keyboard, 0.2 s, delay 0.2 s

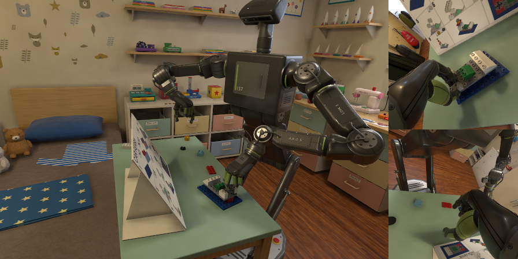R -33 338 1024, 0 100 0, 97 0 -25, 34, tips 15 13 125, 15 81 126, 6 44 75, -10 40 66, -21 39 60. L 166 499 736, -2 100 -1, 86 2 51, 10, tips 15 -34 124, 23 -59 125, 6 -58 125, -10 -43 56, -22 -42 51. Base. Camera 553, 1 35 94, 100 -4 0

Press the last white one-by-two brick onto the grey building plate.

R> x1 L> f6 x10
